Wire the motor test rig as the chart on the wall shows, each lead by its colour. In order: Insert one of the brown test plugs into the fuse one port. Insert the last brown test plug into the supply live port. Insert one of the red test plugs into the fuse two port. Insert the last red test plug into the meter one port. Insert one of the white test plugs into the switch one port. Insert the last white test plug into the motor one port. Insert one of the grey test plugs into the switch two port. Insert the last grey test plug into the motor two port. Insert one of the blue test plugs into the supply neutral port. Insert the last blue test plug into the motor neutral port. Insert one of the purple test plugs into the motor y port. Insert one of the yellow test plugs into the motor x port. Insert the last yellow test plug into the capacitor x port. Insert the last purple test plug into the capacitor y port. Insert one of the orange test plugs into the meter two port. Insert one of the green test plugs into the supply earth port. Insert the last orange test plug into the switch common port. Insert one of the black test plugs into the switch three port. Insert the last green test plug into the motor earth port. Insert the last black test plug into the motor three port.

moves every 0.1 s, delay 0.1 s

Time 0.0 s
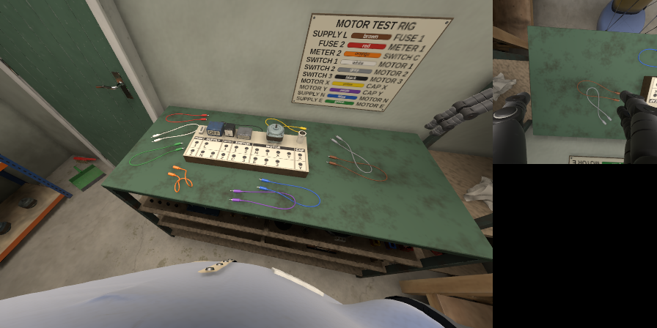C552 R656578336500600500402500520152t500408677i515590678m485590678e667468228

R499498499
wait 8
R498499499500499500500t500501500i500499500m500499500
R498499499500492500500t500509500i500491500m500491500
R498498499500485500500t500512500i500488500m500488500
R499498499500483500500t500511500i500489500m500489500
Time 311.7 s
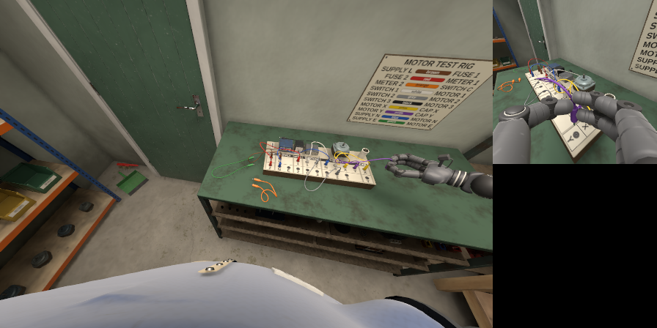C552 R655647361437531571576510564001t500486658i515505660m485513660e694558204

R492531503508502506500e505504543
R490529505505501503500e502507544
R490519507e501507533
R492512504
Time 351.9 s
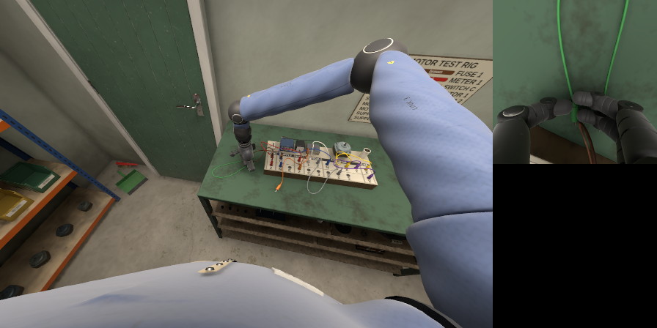C552 R503685390511599504467500594003t500485658i515506659m485514660e582545359

R484480495
R480478493e488487501
R481474493m500497499e488485501
R489466496498502505500e513484496
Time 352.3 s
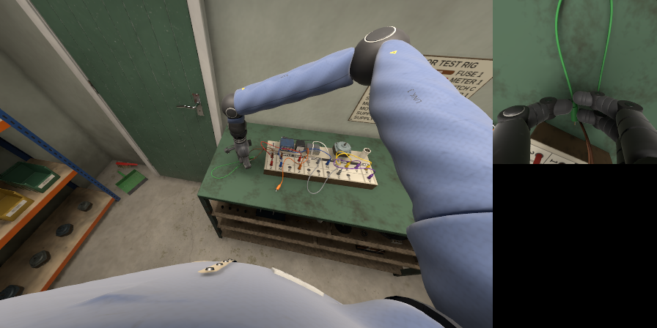C552 R495675388511599504467500594003t500485659i515506660m485514660e578540359

R500460500496505511500
R507451504495506514500t500504498i500497498m500496498
R509442507496505515500i500496498e557485483
R510437508496505517500t500505498m500495498e559484479
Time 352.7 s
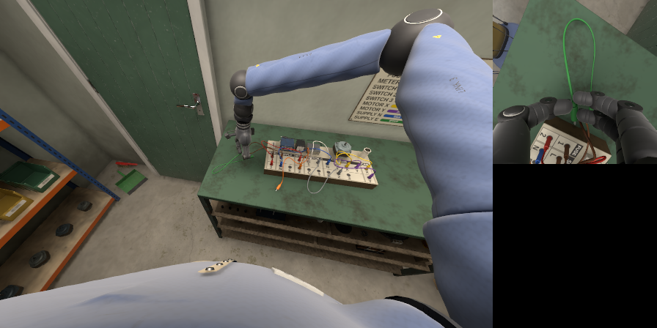C552 R496654389493600499474500597002t500485659i515506660m485514660e598532354

R510430510495506517500t500505497e558484476
R510425510495507517500t500506497i500495497m500494497e555487474
R510426510496506517500e552491473
R511423511497506518500e549493472
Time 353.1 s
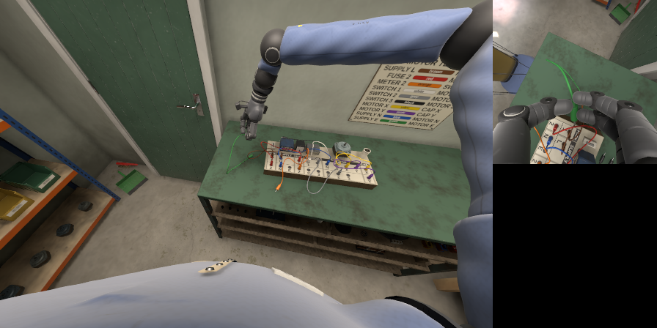C552 R500622394467594495484500599002t500485658i515505660m485514661e621524342

R511424510497506518500t500506497e544497473
R510426510497506518500e540500474
R510430510498506517500e536504476
R509434508499506517500e533508477
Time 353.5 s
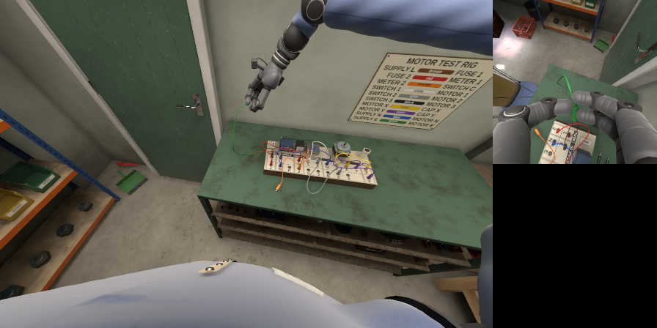C552 R504590398444583496493500600002t500485659i515505660m485514661e638523331

R508439507499506517500e530512479
R506447505499505517500e528517481
R504456502500505515500e525519483
R502474500500503510500e517517489
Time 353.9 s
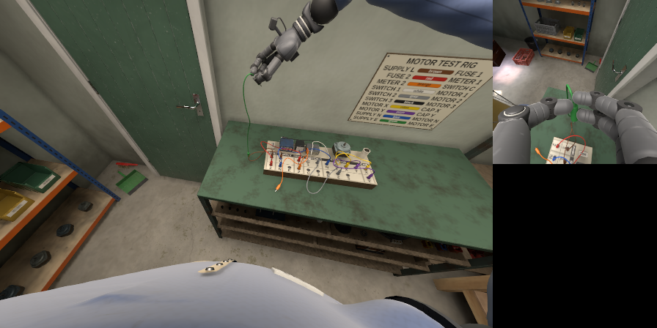C552 R507566401426567501501500600002t500486658i515505660m485514661e650527323

R499491500e507509496
hold
R498499500
hold
